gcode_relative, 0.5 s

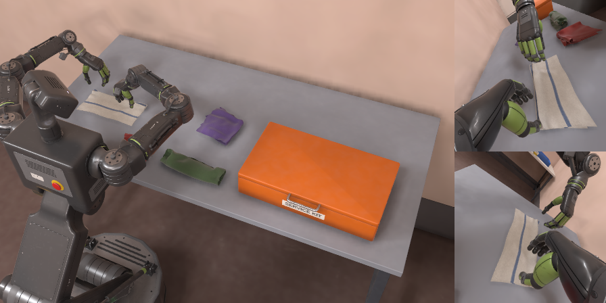R 501 81 77, 2 -1 -100, 23 97 0, 50, tips 15 14 124, 21 79 125, 4 80 125, -12 79 121, -28 82 109. L 562 273 75, -14 -3 -99, -27 96 1, 50, tips 15 -15 124, 21 -79 125, 4 -80 125, -12 -80 122, -28 -82 109. Base. Camera -788 -1031 1562, 60 30 -74, 42 -91 -2

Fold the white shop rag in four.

T1 G91 G1 X-25.5 Y3.2 Z0.3 A0.0 B-1.7 C12.7 S50.3
T2 G91 G1 X-1.5 Y-1.8 Z0.5 A-1.5 B-0.5 C-12.8 S49.8
